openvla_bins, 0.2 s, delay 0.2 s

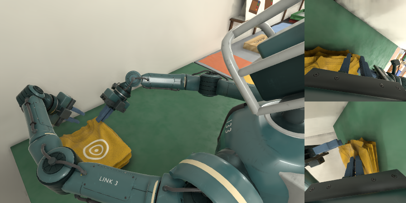R -206 71 814, -64 77 3, 52 40 76, 4. L -292 61 811, 41 36 84, 53 -84 10, 26. Base. Camera 638, -1 -79 -62

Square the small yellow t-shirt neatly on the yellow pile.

128 127 128 128 128 128 3 128 128 128 128 128 128 61 128 128 128
